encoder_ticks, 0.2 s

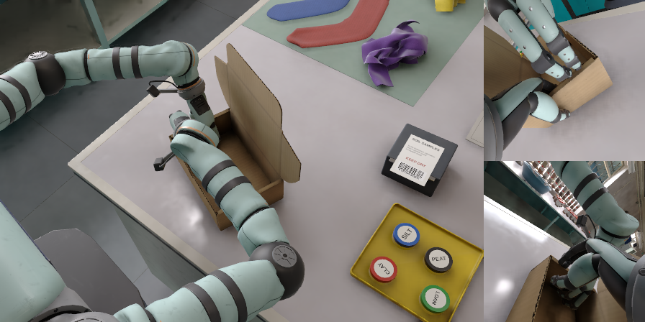R joints 71 27 -66 97 64 -51 37, 470 122 83, 12 24 -96, 42 87 27, 25, tips 12 19 105, 18 56 105, 4 58 106. L joints 66 43 -57 74 122 -85 -36, 536 130 23, 1 11 -99, 10 99 11, 12, tips 5 -35 103, 18 -55 103, 4 -64 103. Torso joints 249. Base. Camera 140 -480 924, 37 44 -82, 71 -70 -6
2860,2359,1299,3156,2779,1467,2467,25,12,19,105,18,56,105,4,58,106,2802,2533,1404,2886,3437,1085,1639,12,5,-35,103,18,-55,103,4,-64,103,249,0,0,2048

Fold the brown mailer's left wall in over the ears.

2862,2353,1289,3142,2793,1463,2461,24,13,20,105,18,58,105,4,55,108,2807,2518,1415,2857,3479,1044,1579,37,10,-16,104,18,-69,105,4,-76,105,248,0,0,2048
